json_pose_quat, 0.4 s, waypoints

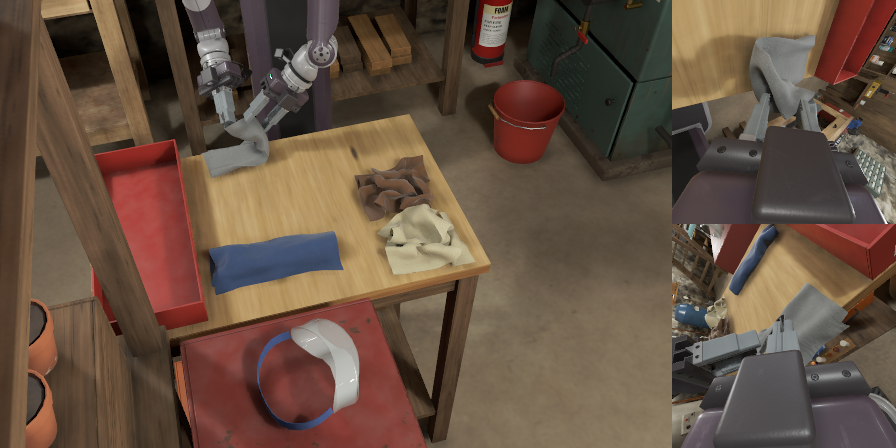R 398 -235 876, 88 0 -48, -30 -79 -54, 3. L 419 -169 874, 0 -70 -71, 0 -71 70, 40. Base. Camera 1674 -273 1874, -66 15 -74, 24 97 -3
{"right": {"position": [0.398, -0.235, 0.876], "rotation": [0.163, -0.814, 0.280, -0.482], "gripper": 0.003}, "left": {"position": [0.419, -0.169, 0.874], "rotation": [0.380, 0.925, 0.000, -0.002], "gripper": 0.040}, "base": [0.000, 0.000, 0.000]}

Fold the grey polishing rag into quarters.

{"right": {"position": [0.397, -0.235, 0.876], "rotation": [0.163, -0.814, 0.281, -0.482], "gripper": 0.000}, "left": {"position": [0.419, -0.176, 0.867], "rotation": [0.382, 0.924, 0.000, 0.000]}}
